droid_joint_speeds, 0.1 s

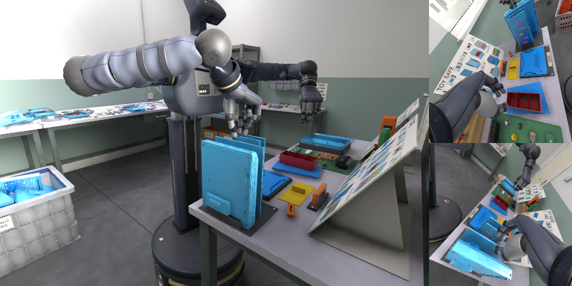R joints 84 48 -76 93 120 -79 -60, 497 -154 238, -1 4 -100, -23 97 4, 18, tips 15 30 124, 24 63 125, 6 63 125, -10 40 66, -22 39 59. L joints 58 89 -57 131 92 -55 -2, 401 277 208, -1 0 -100, -72 70 0, 19, tips 15 -29 124, 24 -64 125, 6 -64 125, -10 -40 66, -21 -39 59. Torso joints 648. Base. Camera 914 -519 381, -79 54 -30, 57 82 -1

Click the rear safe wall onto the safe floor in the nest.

[-0.06, 0.01, -0.01, 0.02, -0.04, 0.05, -0.03, 0.81, 0.000, 0.000, 0.000, 0.000, 0.000, 0.000, 0.000, 0.000, 0.000, 0.000, 0.000, 0.000, 0.000, 0.000, 0.000, 0.00, 0.01, 0.00, 0.00, 0.01, 0.01, -0.01, 0.80, 0.000, 0.000, 0.000, 0.000, 0.000, 0.000, 0.000, 0.000, 0.000, 0.000, 0.000, 0.000, 0.000, 0.000, 0.000, -0.001, 0.000, 0.000, 0.00]
